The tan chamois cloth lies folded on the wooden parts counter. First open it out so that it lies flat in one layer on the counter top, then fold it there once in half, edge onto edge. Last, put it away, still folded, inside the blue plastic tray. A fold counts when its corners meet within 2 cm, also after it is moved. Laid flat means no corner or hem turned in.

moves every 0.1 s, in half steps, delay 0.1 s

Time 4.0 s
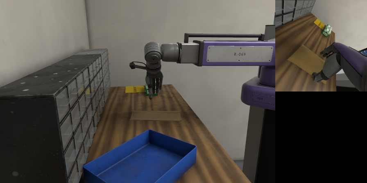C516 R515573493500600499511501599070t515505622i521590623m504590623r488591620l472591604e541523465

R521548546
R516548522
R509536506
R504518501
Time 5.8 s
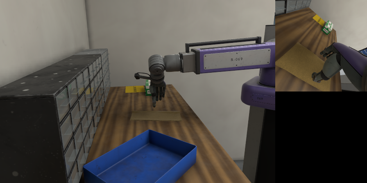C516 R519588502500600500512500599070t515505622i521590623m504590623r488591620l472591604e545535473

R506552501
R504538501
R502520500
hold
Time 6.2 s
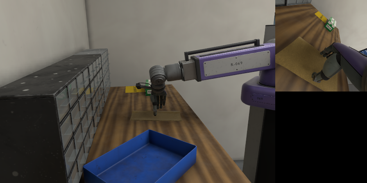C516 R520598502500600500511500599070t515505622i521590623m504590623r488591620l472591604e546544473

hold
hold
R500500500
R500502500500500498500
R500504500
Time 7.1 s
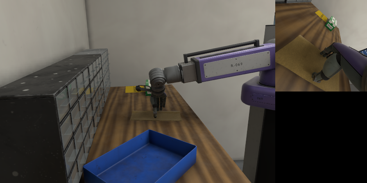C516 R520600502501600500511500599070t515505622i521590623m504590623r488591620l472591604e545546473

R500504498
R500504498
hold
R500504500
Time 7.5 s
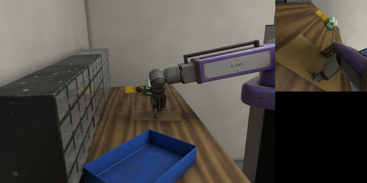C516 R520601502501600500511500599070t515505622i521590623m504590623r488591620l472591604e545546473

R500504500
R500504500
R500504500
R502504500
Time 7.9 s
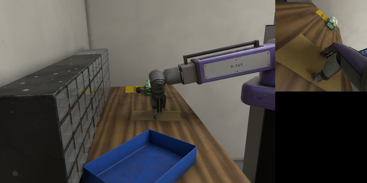C516 R520602502500600500511500599070t515505622i521590623m504590623r488591620l472591604e545547473

R500500500
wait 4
Rt500501499
hold
R502500500
hold
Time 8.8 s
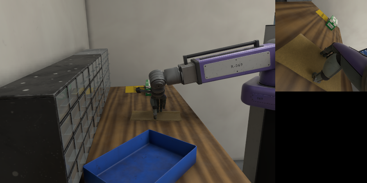C516 R520602502500600500511500599070t515505622i521590623m504590623r488591620l472591604e545547473

R499498506500498502500
R491498514
R482498525500494500500t500500501
R475500531500492500500
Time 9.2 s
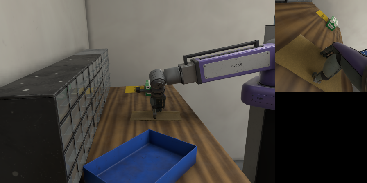C516 R519602504500600499510501600069t515506621i521590623m504590623r488591620l472591604e545547474

R469500536500490500500
R467498540500490500500
R466498544502488500500
R466498544502488500500
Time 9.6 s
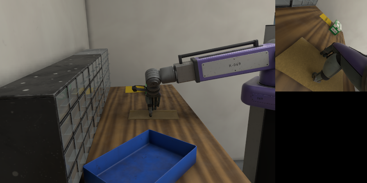C516 R513602511501600499503501600070t515505622i521590623m504590623r488591620l472591604e541547480

R469500540500490502500
R471498537500492502500
R477498530500492500500
R480498524502494500500
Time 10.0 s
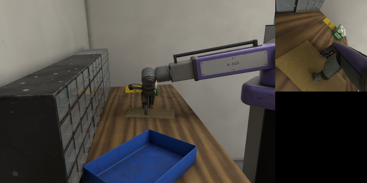C516 R507602519500600499496501600070t515505622i521590623m504590623r488591620l472591604e537547487

R486500515502496500500
hold
hold
hold
R505486495500506502500
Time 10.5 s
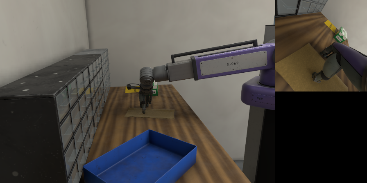C516 R505602521500600500494500600070t515505622i521590623m504590623r488591620l472591604e534548490

R511476488498514502500
R522478474498522500500
R533488462498528500500
R538496457498528500500
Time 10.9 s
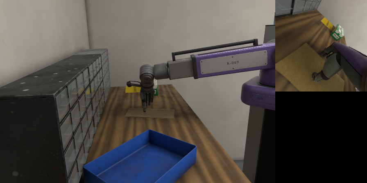C516 R507599518500600499504501600069t515505622i521590623m504590623r488591620l472591604e535545488

R536502459498526500500
R525512471498516500500
R514518483498508500500
R506514493
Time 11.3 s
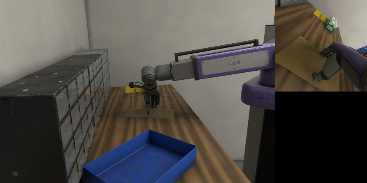C516 R513600511499600498519502598069t515505622i521590623m504590623r488591620l472591604e537545482

hold
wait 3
R500500500
R498502500
hold
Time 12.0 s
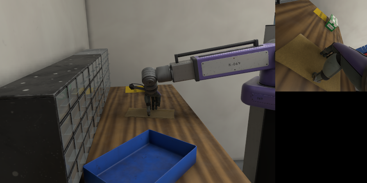C516 R514602511499600497519503598069t515505622i521590623m504590623r488591620l472591604e537546482

R500502500
hold
R502502500
R500502500
R500498500
hold
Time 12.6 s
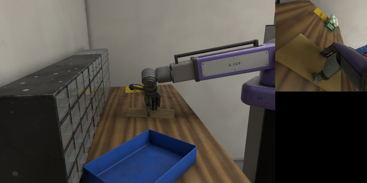C516 R513602511499600498519502598069t515505622i521590623m504589623r488591620l472591604e537547482

R500500500500500500500m500501500
hold
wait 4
R500500500
R496500507500496500500
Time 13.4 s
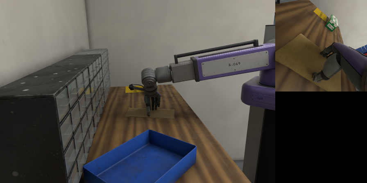C516 R513602511499600498519502598069t515505622i521590623m504590623r488591620l472591604e537547482

R491500514500490500500
R485500519500486500500
R483500521500484500500
R483500521500482500500
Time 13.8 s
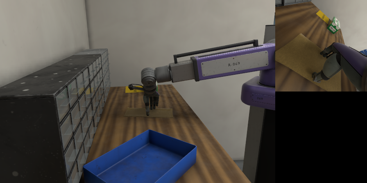C516 R511602514500600498513502599069t515505622i521590623m504590623r488591620l472591604e536547483

R485500521500482500500
R485500521500482500500
R483500521500484502500
R483500521500484502500
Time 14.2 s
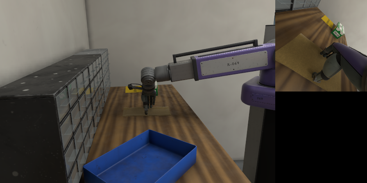C516 R508602518501600498501502600069t515505622i521590623m504590623r488591620l472591604e536547487

R485500519500486502500
hold
R497500503
hold
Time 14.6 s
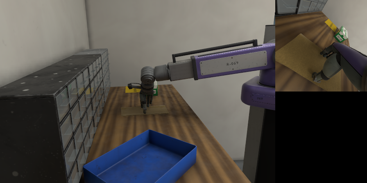C516 R506602521500600498493502600069t515505622i521590623m504590623r488591620l472591604e536547490

hold
R500492500t500503500i500497500m500497500r500498500l500497501
R500482500t500507500i500493500m500493500r500494500l500494502
R497466497t500510500i500490500m500490500r500491500l500491503
R490454492t500510500i500489500m500488500r500489500l500491502
R466454480502500498500i500489500m500488500r500489500l500491502
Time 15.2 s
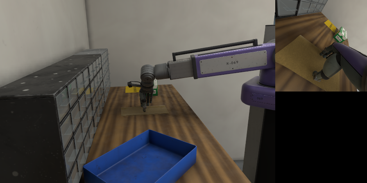C516 R506600521500600498493502600061t515509622i521585623m504586623r488587620l472587605e536545490

R440464466504498499500t500505500i500494500m500490500r500489500l500490502
R416476455506498499500t500504500i500495500m500495500r500495500
R407486449508500502500t500505500i500496500m500497500r500495500
R410498451508500502500t500502500i500499500m500499500
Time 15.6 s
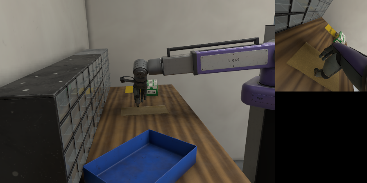C516 R495592516501600500492500600039t515519622i521574623m504571623r488573620l472574608e526539485

R423510458t501510497i500492499m500495499
R452526475t500501499i500499500m500499500l500501500
R478534489502500502500t500502499i500501500l501500500
R497528497t501510498i500497500m500498500
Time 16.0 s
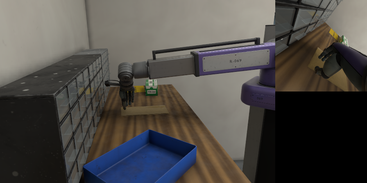C516 R480594508500600504493496600027t516526621i521568622m504568622r488571620l472573608e511542477

Rt500499501i500501500m500501500l500501500
Rt500501500i500499500m500501500l499500500
Rt499495501i500502500
R500498498t500498501l500499500
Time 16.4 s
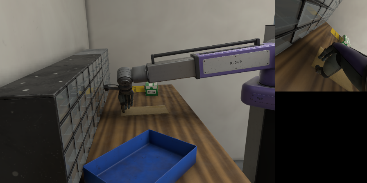C516 R480597508499600504493496600027t515527621i521569623m504569623r488571620l472573608e511545477

Ri500501500
hold
R502504498506500499500
R505516497516500500500
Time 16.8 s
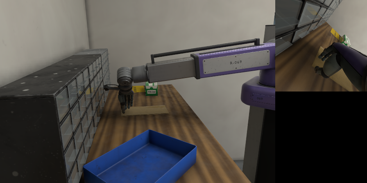C516 R480597507499600504493496600030t515525622i521570623m504570623r488571620l472572608e511545477

R505524495520500500500
R505524497
R502516498
hold
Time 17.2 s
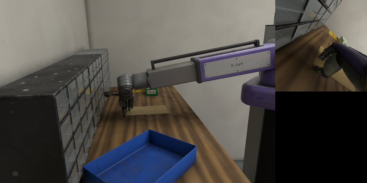C516 R480602507499599514493486599030t515525622i521570623m504570623r488571620l472572608e511551473

Rt500499500
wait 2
R502500502492500500500t499499500
R501498504486500499500
R502496509488500499500
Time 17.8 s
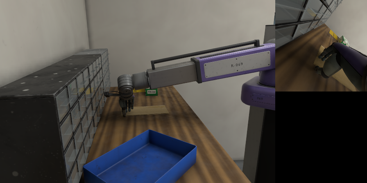C516 R480602507499599511493489599029t515526622i521570623m504570623r488571620l472572608e511551473

R502496511494500499500
R501498513498500500500
R499498512498500500500
R499498512
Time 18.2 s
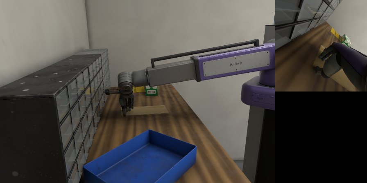C516 R480602509500600507493493600030t515525622i521570623m504570623r488571620l472572608e511549477

R500498510498500500500
R501498506
R501498504
hold
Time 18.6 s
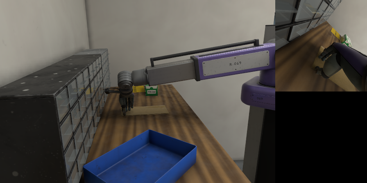C516 R480602511500600505493495600030t515525622i521570623m504570623r488571620l472572608e511549479

hold
hold
R502500502496500501500t500503500i500499500m500497500r500495500l500497500
R499502504492500500500t500504500i500497500m500495500r500494500l500495500
R499502504492500500500r500494500
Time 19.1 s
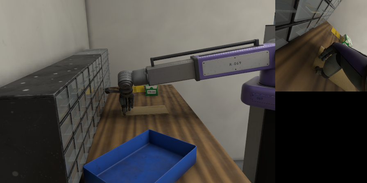C516 R480602511500600505493495600029t515525622i521570623m504569623r488570620l472572608e511549480

R500500502t500504500i500497500m500495500r500494500l500496500
Rt500504500i500497500m500495500r500494500l500495500
R502498500i500497500r500494500l500495500
R502500502t500504500i500497500m500495500r500494500l500494500
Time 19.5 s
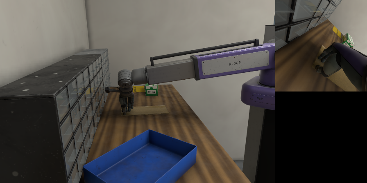C516 R480602512500600501493499600018t515531622i521566623m504562623r488561620l472565608e511548482

Rt500504500i500497500m500495500r500494500l500494500
R500498502502500500500t500504500i500497500m500495500r500494500l500494500
R500498500t500504500i500496499m500495500r500494500l500494499
Rt500504500i500496499m500495500r500494500l501494499
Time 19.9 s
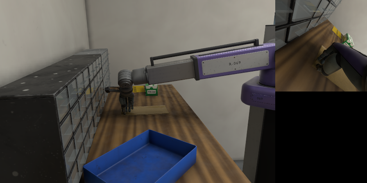C516 R480602512500600501493499600011t515534622i521563623m504557623r488555620l472559608e511549482

R502500500t500504500m500495500r500495499l501495499
R502498502502500500500t500504500i500500501m500495500l500499500
Rt500505500m500495500l500497499
Rt500505500m500495500
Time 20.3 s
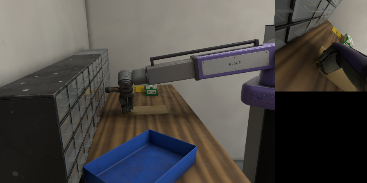C516 R480602513500600503493497600002t515539622i521560622m504551623r488548619l472553607e511549482

Rt500505500i500498500
Rt500506500i500496499l500499500
Rt500507499i500495499
Rt500508499i500496499
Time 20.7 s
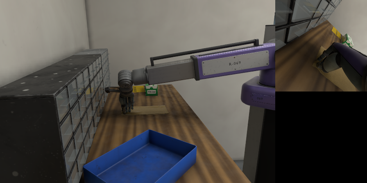C516 R480602513500600503493497600000t515540623i521558622m503550624r488548619l472550606e511549482

Rt500503498i500497499
Ri500496499
hold
Rt500503499
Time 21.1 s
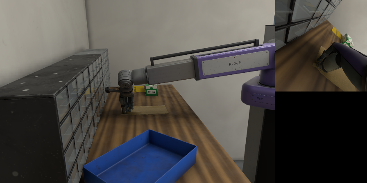C516 R480602513500600503493497600000t515541623i521555621m503550624r488548619l472550606e511549482

Rt500503499i500496499
Ri500495499
hold
Rt500506498i499498499
Rt501511496i499496499m501496498
Rt501512496i499495499
R500494502
R501484504
R500470508
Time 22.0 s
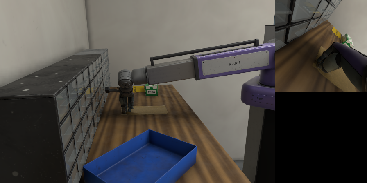C516 R480601513500600503493497600000t515540623i521554621m504549624r488548619l472550606e511549482

R501460513
R500458518
R500462520
R498470516
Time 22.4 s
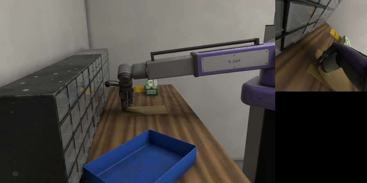C516 R480594515500600503493497600000t515540623i521554621m504549624r488548619l472550606e511543484

R500482508
hold
hold
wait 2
R501482513500498500500
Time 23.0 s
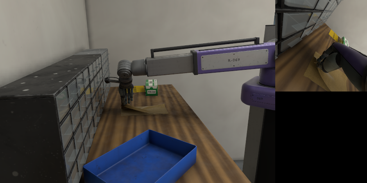C516 R480591517500600503493497600000t515540623i521554621m504549624r488548619l472550606e510540486

R502468529
R499458551500496500500
R497462567498494500500
R496474581498494500500
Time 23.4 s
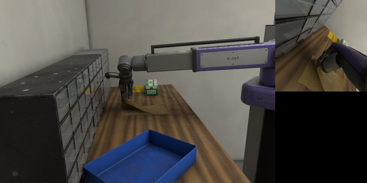C516 R480587522500600503491497600000t515540623i521554621m504549624r488548619l472550606e511536490

R496488589498494500500
R495504589500494500500
R495516589500494500500
R494530583
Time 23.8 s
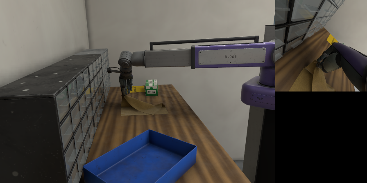C516 R478584541501600501486499599000t515540623i521554621m504549624r488548619l472550606e510533505

R495542579
R496548563
R500552545500500500500
R502544527
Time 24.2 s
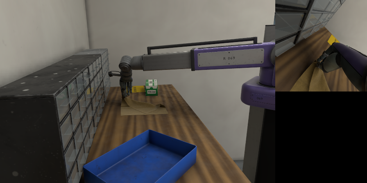C516 R477593555501600501485499599000t515540623i521554621m504549624r488548619l472550606e508540518

R503536515
R503520507
hold
R502500498
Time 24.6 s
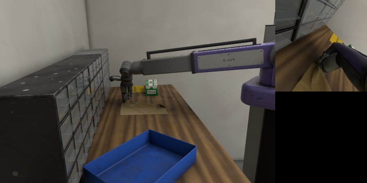C516 R478599558501600501485500599000t515540623i521554621m504549624r488548619l472550606e508546522

hold
hold
R502504498510500502500t501508496i499497499m500498498r500502501l499502501
R503510497521500505500t500497498i500507501m499508499r500507501l498509502
R503510495527500506500t500484499i500516502m500518500r499521501l499520502
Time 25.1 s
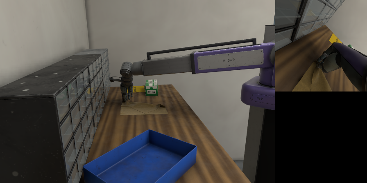C516 R478600558500600504486496599000t515540623i521554621m504550624r488549619l472551606e509547521

R501502496527500506500t500480499i500520502m500523499r499527501l501524501
R501498496525500506500t500482500r500519499
R500498498526500504500i500508500m500510499
R502498502528500504500r501503499l501504499
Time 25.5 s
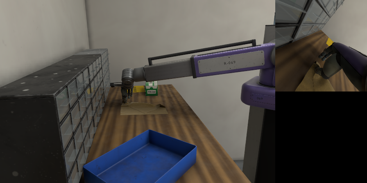C516 R478601558496598522486478597035t515523622i521573623m504572623r487574620l472575608e511553514

R501500506528500504500i500501500m500502500
R501500515524500503500t500498501
R500500520516500503500
R498500526510500502500
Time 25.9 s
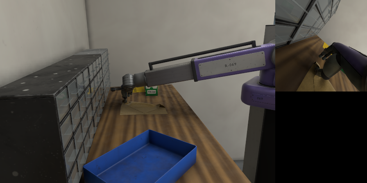C516 R478600560495593536486463592038t515522621i521575623m504575623r488576619l473577607e511558510

R500500527506502501500t500497501
R500500527506502501500
R500498527t500497501
R498498528500500500500t500497501
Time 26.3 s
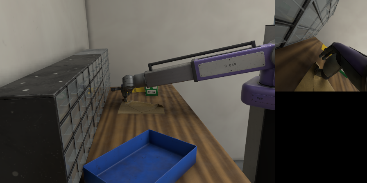C516 R477600565494591541487458590039t515521622i521575623m504575623r488576619l473577607e511560512

R498498528496500499500
R498500528492500498500
R500500527492500498500
R500498518
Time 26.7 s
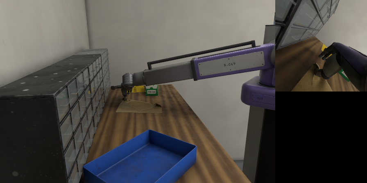C516 R477599570494592539487460591041t515519622i521575623m504575623r488576619l473577607e510559518

Rt500499500
hold
R500500498500500500500t501500500
Rt501501500
Rt501501499
R502490498t501501499
